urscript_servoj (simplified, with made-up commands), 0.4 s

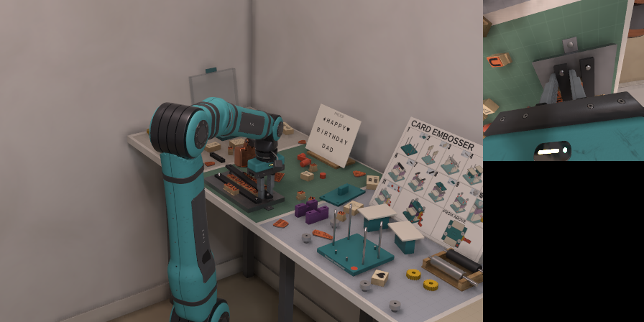R joints -9 -12 126 0 66 -61, 498 68 827, 0 0 -100, -94 35 0, 23. Camera -1311 -1061 1904, 75 51 -41, 56 -83 0
servoj([-0.1532, -0.2107, 2.1953, 0.0021, 1.1541, -1.0656])
rq_move(201)

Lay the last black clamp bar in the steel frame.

servoj([-0.1550, -0.2097, 2.1948, 0.0008, 1.1554, -1.0276])
rq_move(208)
